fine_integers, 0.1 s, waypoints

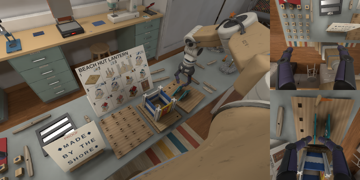R 348 -623 106, 0 0 -100, -100 -6 0, 18, tips 0 -17 146, 0 17 147. L 345 221 345, 0 0 -100, 0 -100 0, 126, tips 0 75 146, 0 -74 147. Base. Head -38 48. Camera 78 -50 678, 52 -41 -75, -62 -79 0
34809,-62284,10648,-22854,21507,-15,1770,0,-1724,14644,0,1706,14651,34526,22133,34464,-31390,-1,-49,12610,0,7455,14602,0,-7401,14657,0,0,0,-6647,8402

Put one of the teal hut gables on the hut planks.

34852,-62230,8217,-22862,21510,0,1596,0,-1425,14642,0,1461,14648,34522,22184,34454,-31399,-2,-65,12610,0,7455,14602,0,-7400,14657,23,20,-3,-6521,8406
